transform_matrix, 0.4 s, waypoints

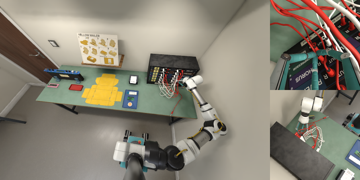R 765 -402 994, 54 12 -83, 72 45 53, 0, tips 0 -3 199, 10 5 199, -4 2 201. Base. Camera 74 2 1860, 50 8 -86, 16 -99 0
matrix: -0.440 0.717 0.540 0.765 0.884 0.452 0.120 -0.402 -0.158 0.530 -0.833 0.994; gripper: 0.000; thumb: 0.000 -0.003 0.199; index: 0.010 0.005 0.199; middle: -0.004 0.002 0.201
base: 0.000 0.000 0.000

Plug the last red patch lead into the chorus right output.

matrix: -0.292 0.444 0.847 0.766 0.813 0.582 -0.025 -0.400 -0.504 0.681 -0.531 0.995; gripper: 0.015; thumb: 0.000 0.010 0.195; index: -0.005 -0.003 0.193; middle: 0.014 -0.008 0.192
